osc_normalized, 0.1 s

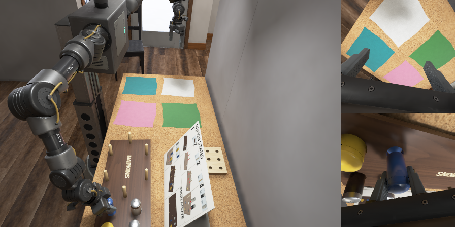R 216 -698 85, 34 25 -91, -58 82 0, 35. L 419 291 382, 0 0 -100, 57 -82 0, 110. Base. Camera 426 -1098 934, 0 76 -65, 100 5 6

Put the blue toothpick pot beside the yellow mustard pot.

[-0.001, -0.001, -0.016, 0.000, 0.000, 0.000, 0.54, 0.000, 0.000, 0.000, 0.000, 0.000, 0.000, -1.00, 0.000, 0.000, 0.000]
